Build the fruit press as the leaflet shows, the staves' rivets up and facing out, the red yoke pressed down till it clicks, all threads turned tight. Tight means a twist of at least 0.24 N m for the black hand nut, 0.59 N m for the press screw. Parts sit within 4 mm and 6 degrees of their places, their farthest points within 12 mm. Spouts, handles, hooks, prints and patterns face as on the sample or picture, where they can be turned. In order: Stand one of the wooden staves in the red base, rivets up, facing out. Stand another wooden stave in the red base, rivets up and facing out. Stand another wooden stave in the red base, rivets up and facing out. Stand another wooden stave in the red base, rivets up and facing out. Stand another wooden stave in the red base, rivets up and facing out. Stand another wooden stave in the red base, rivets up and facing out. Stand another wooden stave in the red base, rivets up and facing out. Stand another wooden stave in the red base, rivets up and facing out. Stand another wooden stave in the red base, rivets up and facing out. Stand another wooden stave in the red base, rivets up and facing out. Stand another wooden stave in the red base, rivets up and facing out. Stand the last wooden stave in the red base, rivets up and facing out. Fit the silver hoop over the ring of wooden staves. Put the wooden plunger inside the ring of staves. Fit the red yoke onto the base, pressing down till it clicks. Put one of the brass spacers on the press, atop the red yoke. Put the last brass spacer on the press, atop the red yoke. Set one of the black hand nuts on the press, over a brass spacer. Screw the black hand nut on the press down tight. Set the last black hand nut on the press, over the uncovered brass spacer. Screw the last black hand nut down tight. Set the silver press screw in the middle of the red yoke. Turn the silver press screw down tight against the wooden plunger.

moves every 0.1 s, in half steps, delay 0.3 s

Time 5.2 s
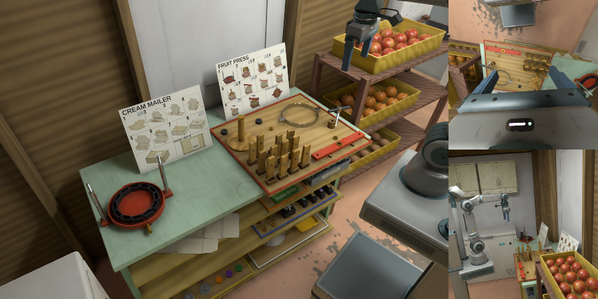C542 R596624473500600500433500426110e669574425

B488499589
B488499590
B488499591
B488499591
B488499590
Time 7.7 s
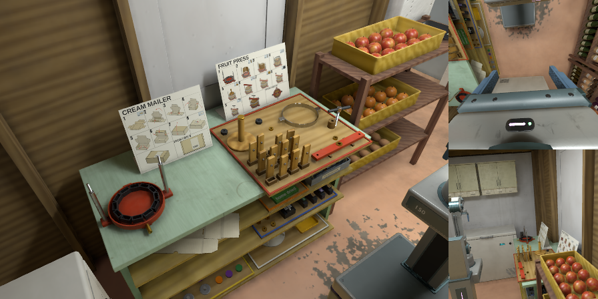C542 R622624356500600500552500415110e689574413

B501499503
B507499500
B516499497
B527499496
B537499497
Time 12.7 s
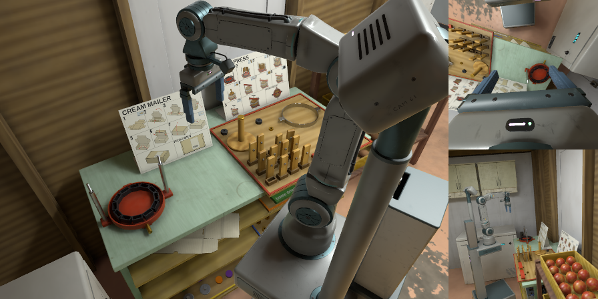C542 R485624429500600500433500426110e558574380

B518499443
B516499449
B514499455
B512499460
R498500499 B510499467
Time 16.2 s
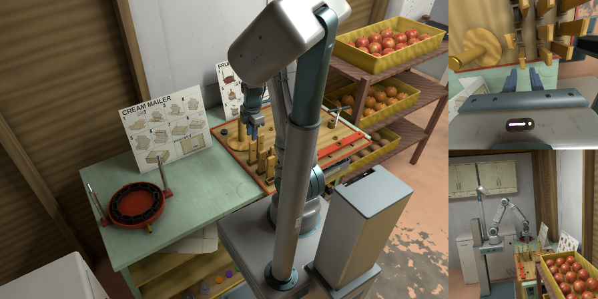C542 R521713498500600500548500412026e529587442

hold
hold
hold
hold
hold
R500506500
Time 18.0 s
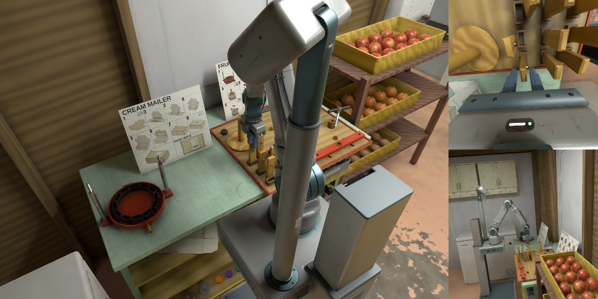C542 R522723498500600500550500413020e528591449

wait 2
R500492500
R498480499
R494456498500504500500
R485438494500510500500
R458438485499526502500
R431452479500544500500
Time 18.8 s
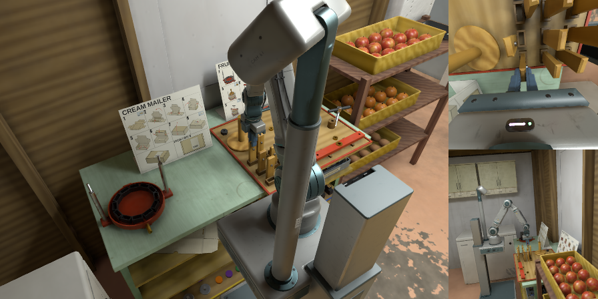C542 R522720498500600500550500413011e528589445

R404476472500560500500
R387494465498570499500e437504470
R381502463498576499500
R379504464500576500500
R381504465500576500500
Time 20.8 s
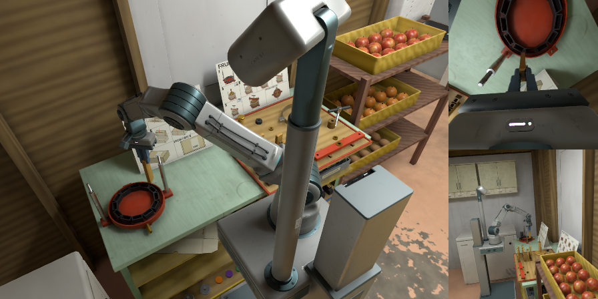C542 R414711465500600499404501527011e470613409

R457510489499530502500
R480506496499514502500
R494502500
hold
hold
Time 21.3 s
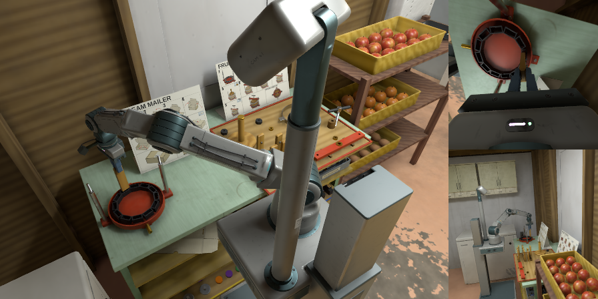C542 R391714458500600500428500570011e460630408

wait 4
R501500503
hold
R501504503
R502508501
R502510501
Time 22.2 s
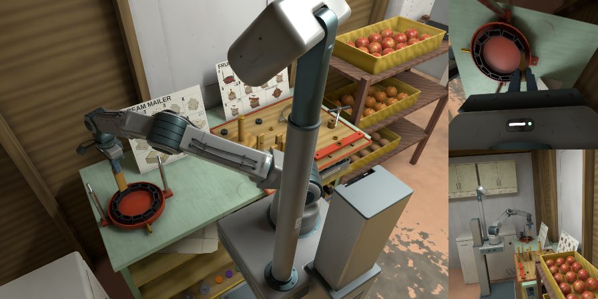C542 R391714458499600500429500570011e460631408

R502510501
R500510500
R500510500
R500510500
R502510501
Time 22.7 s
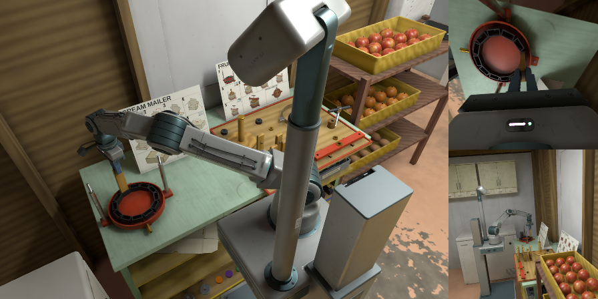C542 R391716459499600499429500570011e459631408

R502510501
R500510500
R499510502
R499508502
R500506500
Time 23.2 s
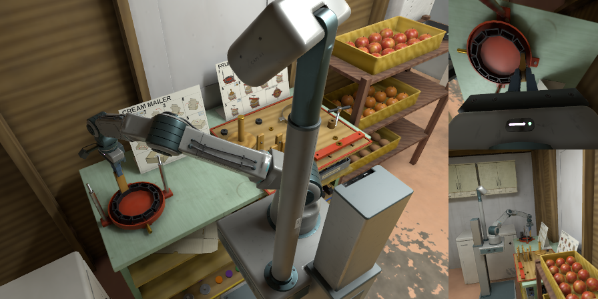C542 R391719458499600499429500570011e459633408

R500502500502502501500
R500502500502502501515
Re497504492
hold
hold
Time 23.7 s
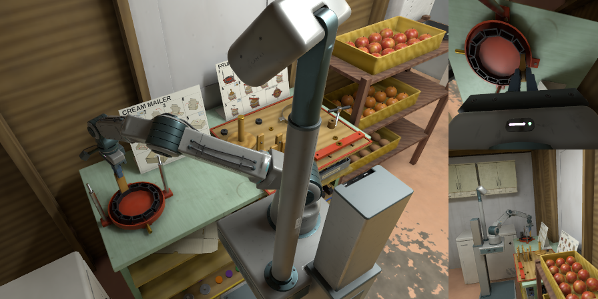C542 R391720458499600500429500571017e459633408

hold
hold
hold
R502492501
R504480502
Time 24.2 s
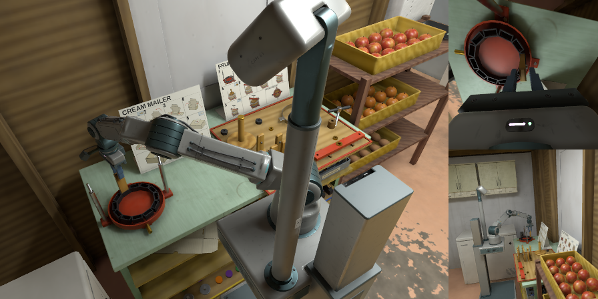C542 R391721459499600500429499571026e458634407

R512458503
R526440504
R555430509500502500500
R581430513501504498500
R603434518501506498500
R614442518498506499500
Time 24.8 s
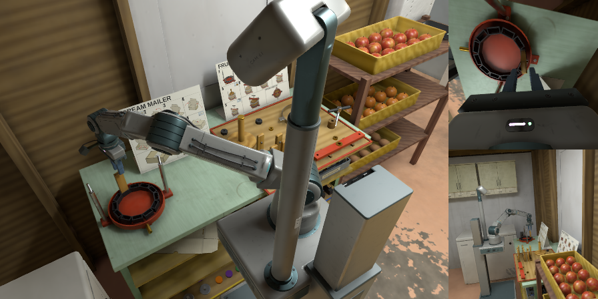C542 R395711459499600500430499571026e463624406

R619456520498506499500e559424483
R623468522501506498500
R625486521501508498500
R627502521501508498500
R629516522499508497500
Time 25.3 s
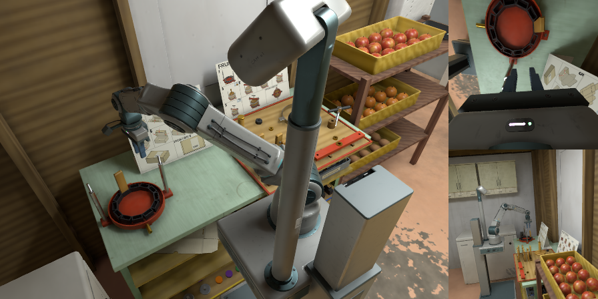C542 R419697464499600500433499574026e475606402

R627522521499506497500
R627524523501506498500
R627526523500508500500e538476518
R625528521500508500500
R625528521501506498500
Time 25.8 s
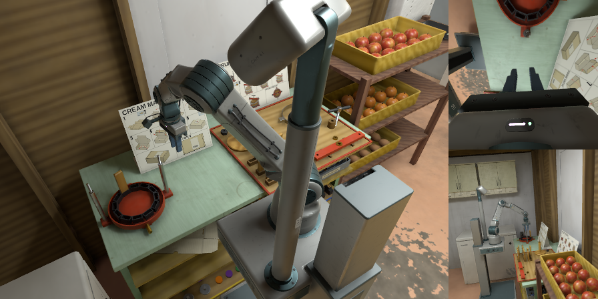C542 R455698470500600500438500579026e491592404

R627526523501506498500
R627526523501508498500
R625526522501508498500
R625526522500506500500
R625526522500506500500
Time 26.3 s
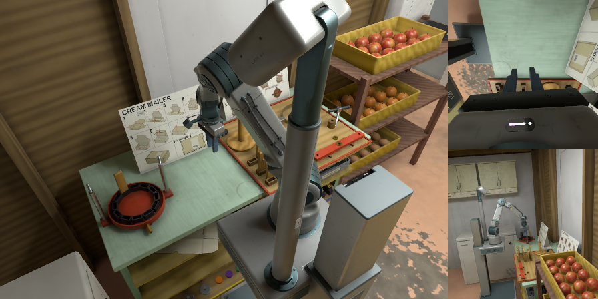C542 R488706476500600501443500582026e501587412

R621526521501506498500
R605522519501506498500
R585518515501506498500
R554512511
R528506505
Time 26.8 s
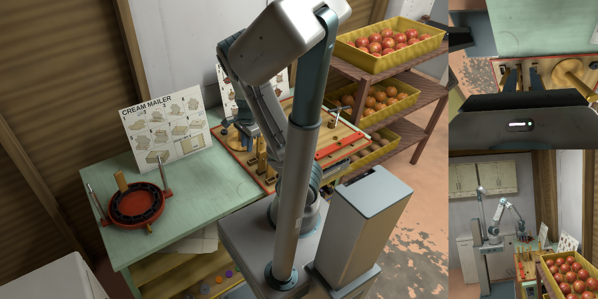C542 R518712481500600501448500585026e508586424

R510502502
hold
R500500500
hold
hold
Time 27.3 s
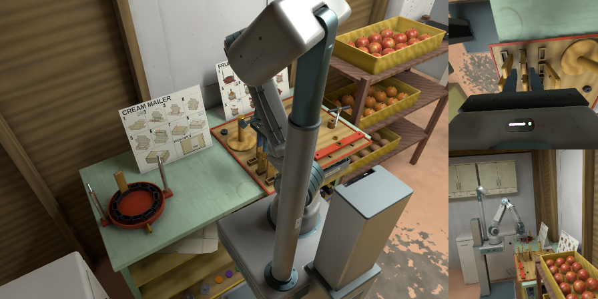C542 R531715483501600501450500587026e512587431

R500506500e493504506
R500516500499500502500e490508513
R500530500e491516527
R499540502
R500534500
R500520500
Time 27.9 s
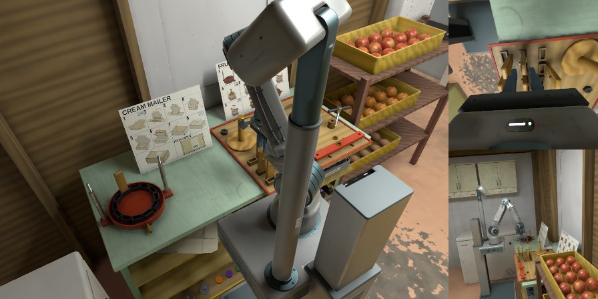C542 R531716483501600501450500587026e510588432

hold
hold
hold
R500500500500500500474
hold
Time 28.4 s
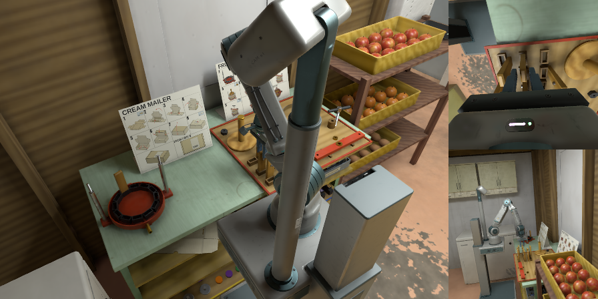C542 R531723483500600500450500587026e509591438

hold
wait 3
R500492500
R499480502
R494456500500496500500
R483438500500490500500
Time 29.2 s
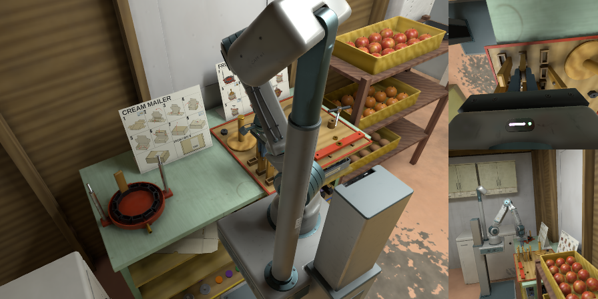C542 R531723483500600500450500587011e509591438

R456432502500474500500
R432440503500458500500
R406456503500442500500
R388470500500432500500
R380478497500426500500
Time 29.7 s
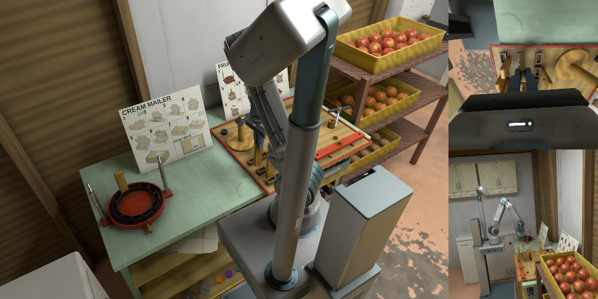C542 R524709484500600501439500579011e511586427

R379480496499424502500
R379480494499424502500
R380480492499424502500e471510491
R379480490500424500500
R380480488500424500500
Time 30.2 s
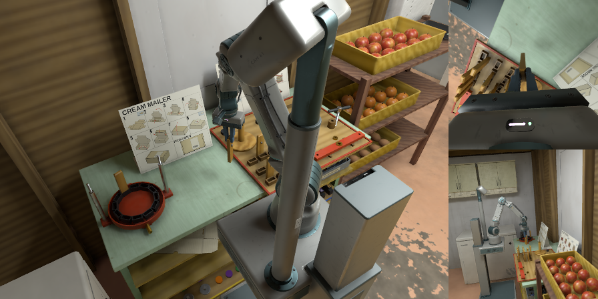C542 R492702483500600500402500522011e509584419

R381478484500424500500
R382478482499426502500
R381480480499426502500
R383480481499426502500
R384480477500424500500
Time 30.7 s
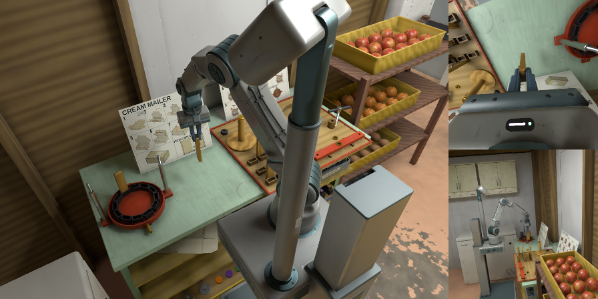C542 R460696479501600500411501454011e500588418

R383478474500424500500
R382480472500424500500e453536505
R383480470499426502500e450540506
R384482466499426502500
R388484468499428502500
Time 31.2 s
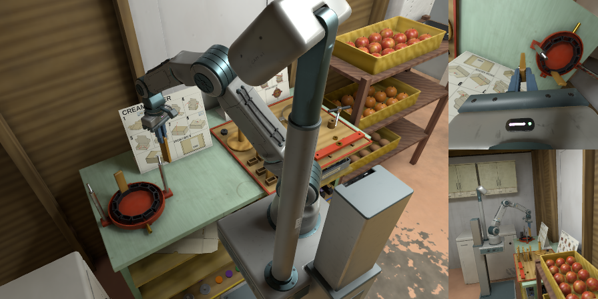C542 R430691473501600500460501408011e490596420

R402504471500436500500
R422530475502448501500
R451566482501468503500
R476594490499484502500
R492602499
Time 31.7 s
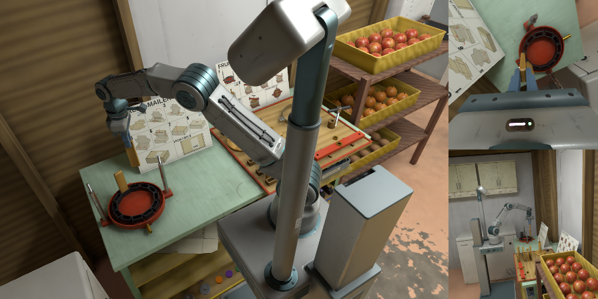C542 R403691465501600501518500402011e477609423

R497590501
R500558500
R503528499
R502508501
R500502500
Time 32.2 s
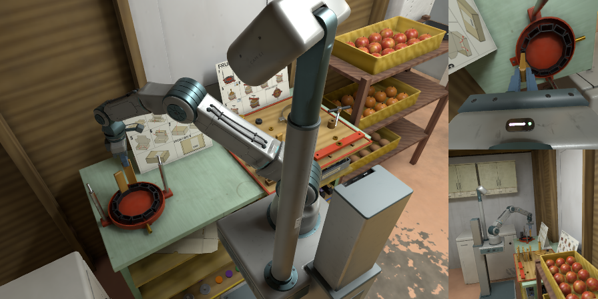C542 R399713464501600500526500403011e470618425

hold
hold
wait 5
R500504500
R500508500
R500512500
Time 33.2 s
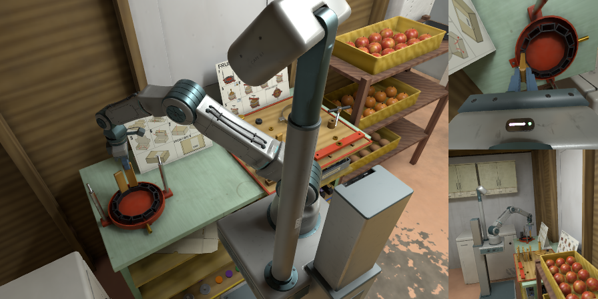C542 R400714464501600500525500403011e470619425

R502512501
R502512501
R500510500
R500510500
R500512500
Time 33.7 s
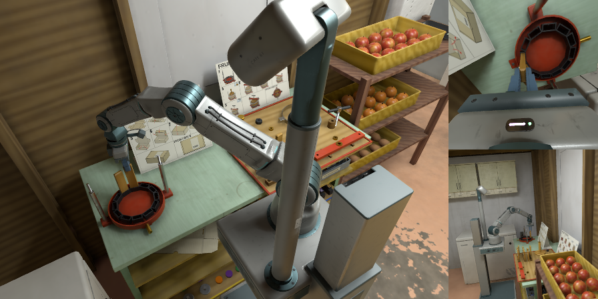C542 R400717464500600500525500403011e470620426

R502512501
R500512500
R500508500
hold
R500500500500500500515
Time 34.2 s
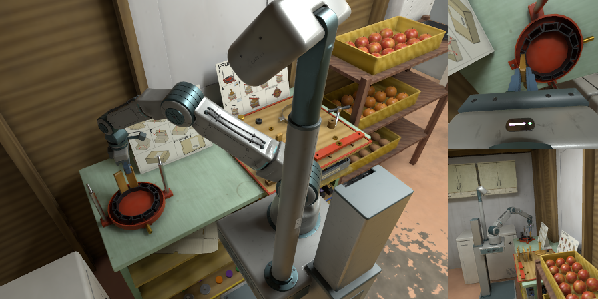C542 R400720464501600500525500403011e469621426

hold
hold
hold
hold
hold
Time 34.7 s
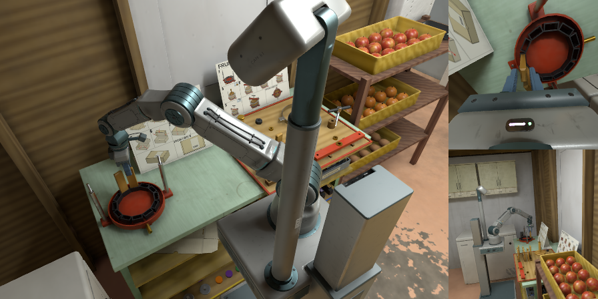C542 R399721464501600500525500403026e469621426

hold
hold
R502492501
R504480502
R513458501e513472488
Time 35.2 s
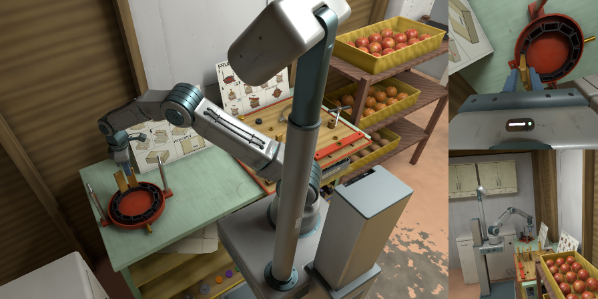C542 R399721464501600500525500403026e469621426

R525440502500498500500
R550426503500496500500
R575422507500496500500
R598428508500496500500
R609440508500494500500
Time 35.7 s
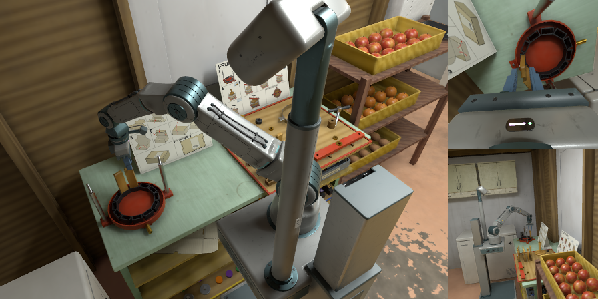C542 R403711464500600500526500403026e472616424

R617458509500494500500
R624476509500494500500
R628496509499494497500
R628512509499494497500
R625522510501494498500e559468492
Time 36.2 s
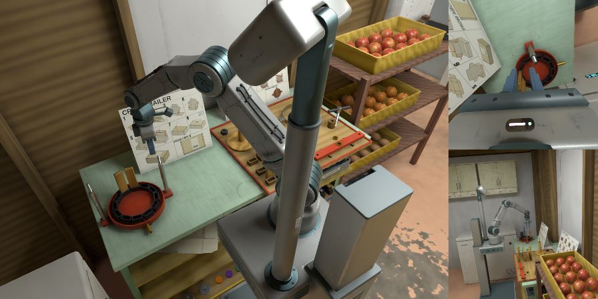C542 R430696466499600501530501405026e491595422

R627524511500492500500e557472493
R628524509500492500500
R627524511500494500500
R625526510501494498500
R625526510501494498500
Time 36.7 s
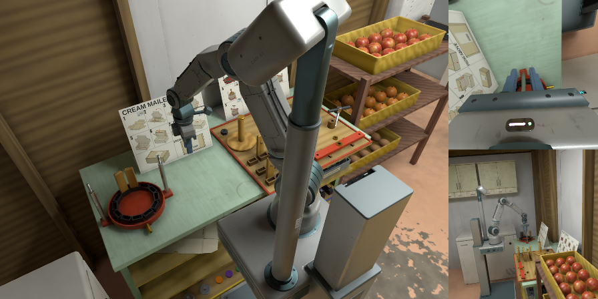C542 R463699469500600501536501407026e509584420

R626526508498494499500
R628524509500494500500
R627524511500494500500
R625526510501494498500
R624526509501494498500
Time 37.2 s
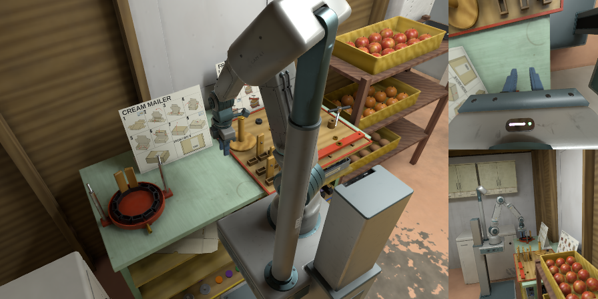C542 R499707471500600500542501409026e525579421

R619524509500494500500
R605520508500494500500
R584516506
R552510506501496498500
R525506502
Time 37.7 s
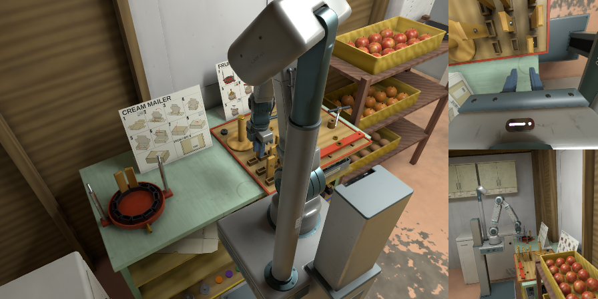C542 R528713474499600500546501411026e533579425

R508502501
hold
hold
hold
hold
R500506500
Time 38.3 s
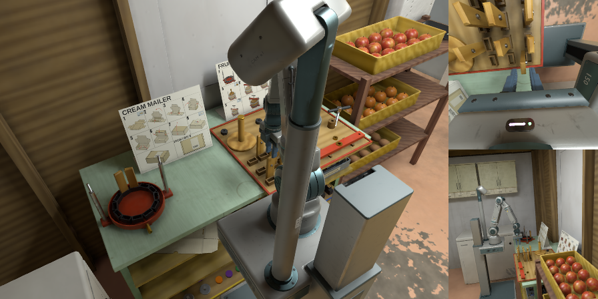C542 R538715474500600501548501412026e537580429

R500516500500502500500
R500530500
R500540500
R500534500
R500522500
hold
